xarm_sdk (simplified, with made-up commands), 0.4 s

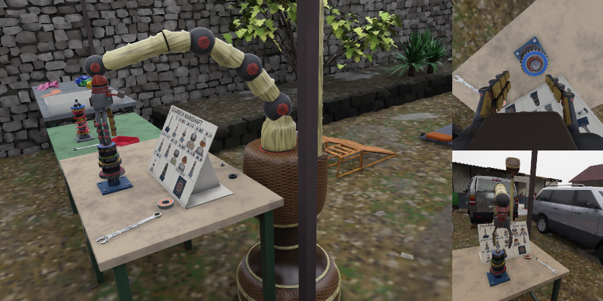R 744 -168 234, 0 0 -100, -53 -85 0, 85. Base. Camera 985 1333 670, -42 -84 -35, -88 48 -7
arm.set_servo_cartesian([743.6, -167.8, 233.8, -179.9, 0.3, -31.7])
arm.set_gripper_position(547)
base.move(0.0, 0.0, 0.0)

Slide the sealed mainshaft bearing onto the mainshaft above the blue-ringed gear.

arm.set_servo_cartesian([710.3, -82.6, 195.8, -179.8, 0.3, -25.1])
arm.set_gripper_position(509)
base.move(0.1, 0.0, 0.0)
